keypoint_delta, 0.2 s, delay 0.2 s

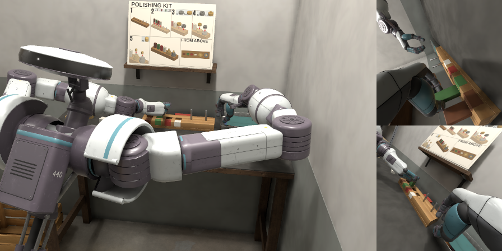R 181 674 1544, -18 93 33, -44 -38 82, 25, tips 21 35 153, 30 80 155, 5 81 154. L -129 679 1658, 11 24 96, -99 1 11, 25, tips 21 -36 153, 30 -81 154, 5 -81 154. Base. Camera 1582, 1 43 91, 100 -3 0

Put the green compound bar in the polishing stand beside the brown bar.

R500500500t500500500m501501500 L500508500515499498485499502t501484496i500511497m501506498 B500500500
